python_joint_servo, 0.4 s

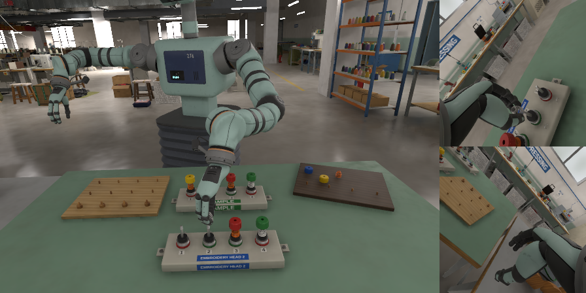R joints 26 91 -24 123 91 -62 42, 430 -331 203, 0 -1 -100, 94 34 0, 50, tips 12 8 105, 20 71 106, 5 70 106. L joints 45 42 -19 66 60 -76 38, 632 370 97, -1 0 -100, -100 -9 1, 10, tips 13 -26 104, 21 -49 106, 5 -49 105. Torso joints 319. Base. Camera 1058 604 457, -84 -40 -37, -41 91 -3
right.servo_j([0.456, 1.583, -0.427, 2.140, 1.594, -1.074, 0.729])
right.gripper.move(0.050)
right.move_thumb(0.012, 0.008, 0.105)
right.move_index(0.020, 0.071, 0.106)
right.move_middle(0.005, 0.070, 0.106)
left.servo_j([0.783, 0.730, -0.325, 1.155, 1.048, -1.330, 0.664])
left.gripper.move(0.010)
left.move_thumb(0.013, -0.026, 0.104)
left.move_index(0.021, -0.049, 0.106)
left.move_middle(0.005, -0.049, 0.105)
torso.move(0.319)
base.move(0.000, 0.000, 0.000)

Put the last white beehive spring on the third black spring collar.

right.servo_j([0.455, 1.582, -0.427, 2.139, 1.595, -1.073, 0.727])
right.gripper.move(0.051)
right.move_middle(0.005, 0.071, 0.105)
left.servo_j([0.790, 0.718, -0.329, 1.137, 1.034, -1.313, 0.657])
left.gripper.move(0.000)
left.move_thumb(0.015, -0.039, 0.100)
left.move_index(0.019, -0.041, 0.104)
left.move_middle(0.005, -0.043, 0.103)
